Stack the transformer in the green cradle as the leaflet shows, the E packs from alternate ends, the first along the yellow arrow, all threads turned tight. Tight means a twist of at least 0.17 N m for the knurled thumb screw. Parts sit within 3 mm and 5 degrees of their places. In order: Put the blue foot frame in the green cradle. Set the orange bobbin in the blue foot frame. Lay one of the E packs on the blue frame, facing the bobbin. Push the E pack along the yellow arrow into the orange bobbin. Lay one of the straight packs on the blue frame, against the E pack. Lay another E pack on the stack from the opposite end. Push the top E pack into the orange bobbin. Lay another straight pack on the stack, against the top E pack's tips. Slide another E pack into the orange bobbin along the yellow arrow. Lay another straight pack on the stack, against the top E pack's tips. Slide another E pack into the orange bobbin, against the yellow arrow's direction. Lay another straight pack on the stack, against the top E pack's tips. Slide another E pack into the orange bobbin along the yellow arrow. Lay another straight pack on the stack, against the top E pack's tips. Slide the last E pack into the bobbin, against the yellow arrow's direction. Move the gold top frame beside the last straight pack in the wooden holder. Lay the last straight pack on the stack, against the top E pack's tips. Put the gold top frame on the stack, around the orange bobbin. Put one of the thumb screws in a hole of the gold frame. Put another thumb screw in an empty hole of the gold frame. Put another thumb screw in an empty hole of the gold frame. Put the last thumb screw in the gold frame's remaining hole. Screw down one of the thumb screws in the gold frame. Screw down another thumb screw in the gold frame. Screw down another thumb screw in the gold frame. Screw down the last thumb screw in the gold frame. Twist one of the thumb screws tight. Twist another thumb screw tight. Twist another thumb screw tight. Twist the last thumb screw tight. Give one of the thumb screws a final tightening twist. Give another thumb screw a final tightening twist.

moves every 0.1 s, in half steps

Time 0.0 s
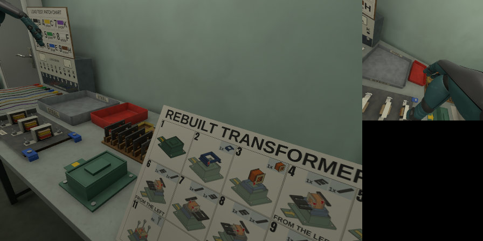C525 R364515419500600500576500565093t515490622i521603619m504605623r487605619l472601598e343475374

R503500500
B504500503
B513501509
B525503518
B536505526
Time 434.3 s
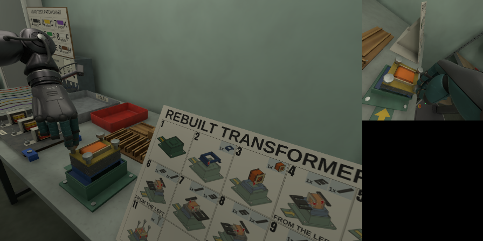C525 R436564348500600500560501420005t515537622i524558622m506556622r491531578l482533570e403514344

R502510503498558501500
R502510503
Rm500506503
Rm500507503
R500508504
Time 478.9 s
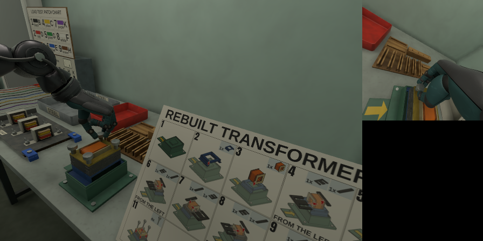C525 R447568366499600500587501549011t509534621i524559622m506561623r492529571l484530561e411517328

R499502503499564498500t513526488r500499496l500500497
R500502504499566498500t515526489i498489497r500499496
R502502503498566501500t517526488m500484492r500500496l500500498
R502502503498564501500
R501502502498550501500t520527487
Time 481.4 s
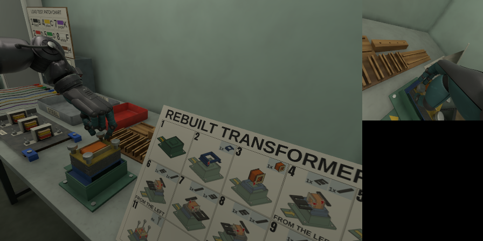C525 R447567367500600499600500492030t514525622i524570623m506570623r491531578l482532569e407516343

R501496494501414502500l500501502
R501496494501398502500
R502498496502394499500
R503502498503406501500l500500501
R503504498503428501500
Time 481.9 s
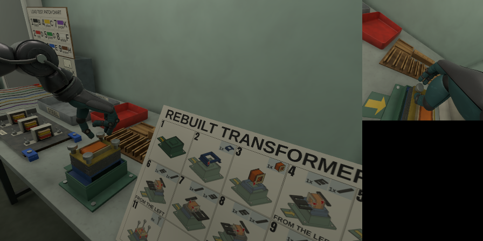C525 R447567366500600499569501573030t515525622i524570623m506570623r491531578l482532570e415516324

R503504498503456501500
R502504499503482501500
R501502502
hold
hold
Rt500503500i500495500m500497500
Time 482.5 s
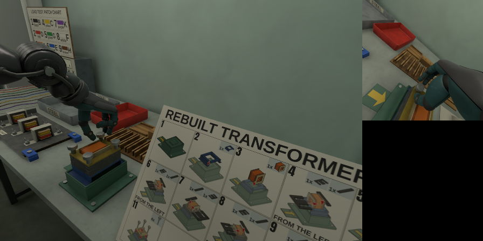C525 R447568366500600500553500585030t515525622i524570623m506570623r492531578l482532570e419517320

Rt500504500i500494500m500496500
Ri500494499m500496500
Rt500504500i500493499m500496500
Rm500496500
Rt500503500i500500501m500496500
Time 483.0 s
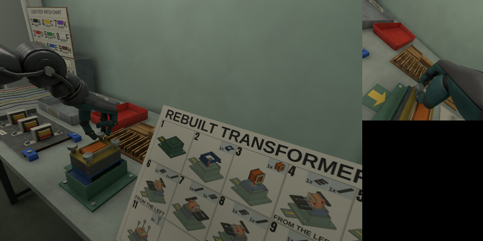C525 R447568366500600500553500585018t515530622i524562623m506564623r492531578l482532570e420517321

R502500499t500503500i500502500m500496500
Rt500499500m500496500
Rt500499500i499500500m500499500
Rt501509497i499493499m500496498r500500498l500500499
Rt501516495i499490498m500493497r500499496l501499496
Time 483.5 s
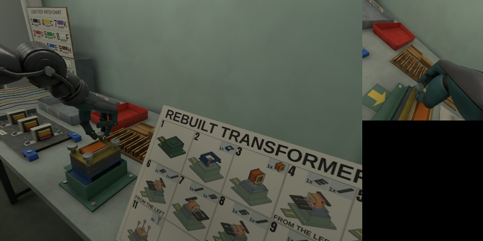C525 R447568365500600500553500585015t515532621i524562623m506561623r492531578l482532570e420517320

Rt501512496i499493498m500494497
R500500500498514501500t501513496i499492498m500493497r500499496l502499496
R500500500498540501500t502516495i498491498m499492497r500499496l502500496
R498500501500558500500t503518493i498490497m499491496r500499496l501500496
R499502503500562500500t504520492i498488497m499489496r500499496l501499496
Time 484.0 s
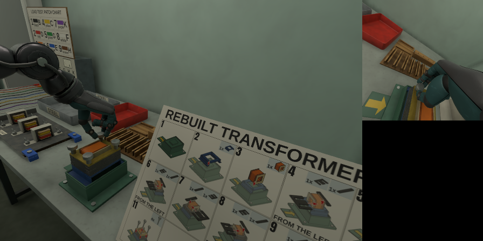C525 R447568366499600500577501564013t512533621i524561623m506562623r492530572l484531563e414516324

R499502503499564498500t506521491m499488495r500499496l500499496
R499502503499564498500t509524490i497488497m499487494r500499496l500500496
R500502504500564500500t511523490m500486493r500499496l500500497
R500502504498564501500t513523490m500486493r500499496
R502502503498564501500t516523490r500500496l500500498
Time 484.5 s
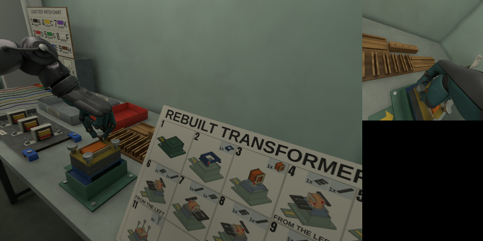C525 R447568366500600500600500509010t505534620i524557622m506562623r492528567l483531558e407517337

R503502501498564501500t519523489
R503502501498550501500
R501502502500524500500t521524489m499484493r500500497
hold
R501502497498502501500t510524489i499494498m500483492
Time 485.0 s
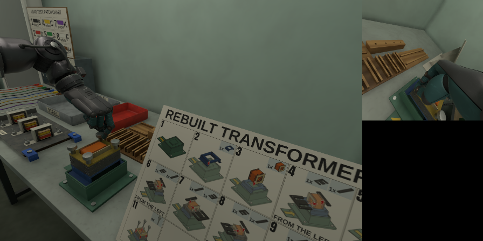C525 R448568367500600500598500480000t526545616i522555621m505561622r492528564l483531556e407517346

Rt494513494i499494498m500487494r500501498
Rt493513494i499490496m500485494
Rt493510496i499492497m499488495r500501500l500500502
Rt493498501i500501500m500496498r499501506l500500505
Rt491484505i501511502m500506500l500501511
Rt490479505i501512501m500510500r499502511l500501509
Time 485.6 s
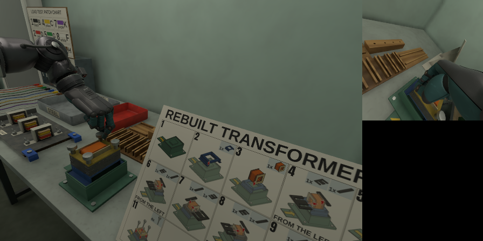C525 R448568367500600499598500479000t525545617i523558622m506562623r492529569l483531560e407517347

Rt488476505i501512501m501510500
Rt488480502r500501506
Rt496492500m500502500l500501502
Rt500501500m500499500l500501505
R503500501500486500500t502504500
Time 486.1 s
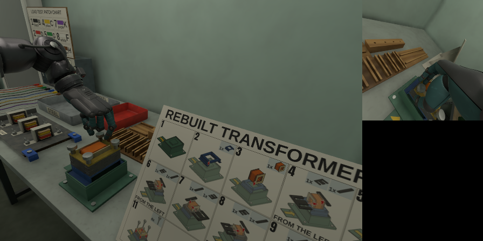C525 R447568366500600499598500479034t513521622i524570623m506571623r491531577l482532568e407517347

R504496500500466500500
R503494498500440500500
R503494498501412502500
R502496496501398502500
R501498494503394501500
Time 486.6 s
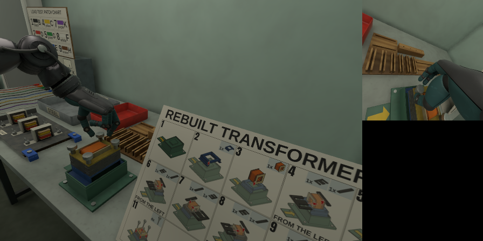C525 R447567366499600499590501543030t514525622i524570623m507570623r492531578l482532570e410516331

R500502496503406501500
R502504496502428499500
R502504499502456499500
R503502501503482501500
hold
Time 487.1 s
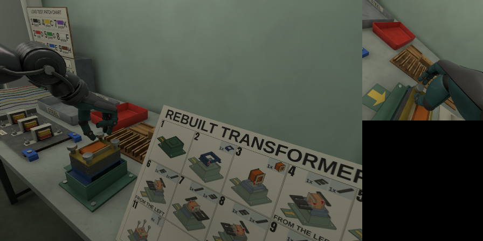C525 R447567366500600500553500585030t514525622i524570623m507570623r492531578l482532570e419516321

hold
hold
R500502500
R499502498499498503500
hold
hold
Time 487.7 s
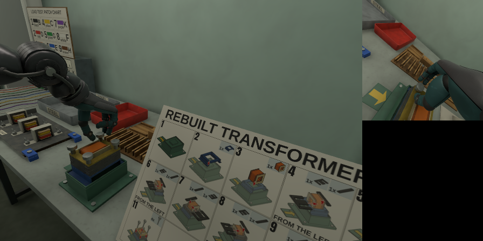C525 R447568365499600500552501585030t514525622i524570623m507570623r492531578l482532570e420517320

Rt501501500m500499500
Rt501504500i500496500m500496500
hold
Rt500504500m500496500
Rt500504500i500496500m500496500
Ri500496500m500496500
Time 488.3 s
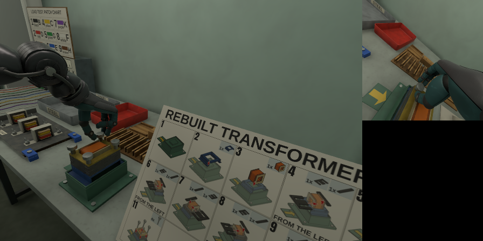C525 R447568365499600500552501585021t515529622i524566623m507565623r492531578l482532570e420516320

Rt500503500i500496500m500496500
Rt500504500i500496499m500496500
Rt500501500i499500500m499500500
Rt501509497i499496499m499496498r500500498l500500499
Rt502518493i498491498m499491496r500499496l501499497
Rt503525489i498486496m500487494l501499496
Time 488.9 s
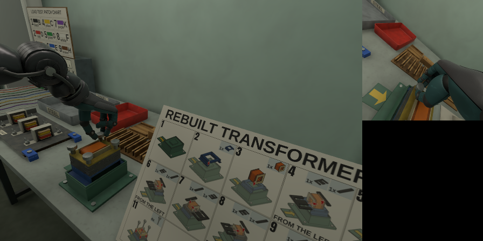C525 R447568365499600500552501585014t515533621i524563623m506562622r492531577l482532569e420517320

R501500502500506500500i498486496r500499496l502499496
R501500502499528498500t503524489i498486496m500488495r500499496l501499496
R500500500499552498500r500499496l501499496
R499500503500562500500r500499496l501499496
R499500503500564500500m499487494r500499496l501500496
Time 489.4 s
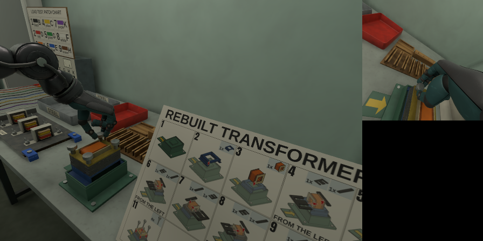C525 R447568365499600500577501564012t511534621i524560622m507562623r492529572l483530562e413517325

R499502503500564500500t508524490m498486494r500499496l501500497
R500502504499564498500t511524490i497489497m498485493r500499496l500500497
R502502503499564498500t513524490m498484493r500499496
R502502503500564500500t516523490r500500496
R502502503499564503500t518524489r500500496l500501499
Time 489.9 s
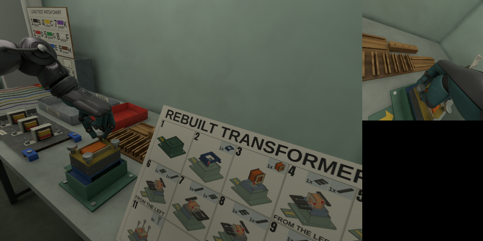C525 R447568366500600500600500508009t505535620i524558622m505562623r492528567l483530558e407517338

R504502502498560501500
R503502501498538501500t520524489m500484492
Rt521525488r500501497
Rt523525488
R503502501500502500500
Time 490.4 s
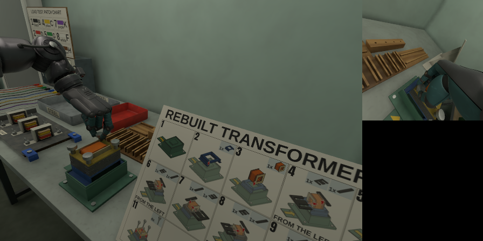C525 R447568366499600500598500480011t510534621i524557622m504562623r492529564l483531556e407517346

hold
Rt500517492m502483492
R496500498t494508497m501489495
Rt493501500i500498499m501494497r499500503l501500503
Rt492488504i501509501m500504500l501499507
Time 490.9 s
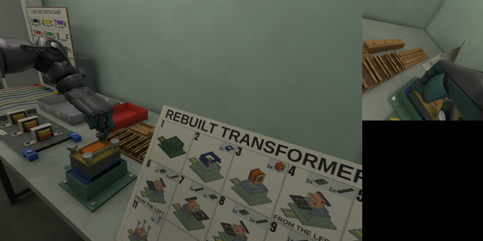C525 R448568366500600500598500479000t527548616i523557622m505560622r492529564l483531557e407517346

Rt491478506i501511502m501510501r499501509l499501509
Rt490476506i501512501m501510501l499501511
Rt488476505m501508501
Rt492489502m500503501r500501503
Rt497498500r500501503
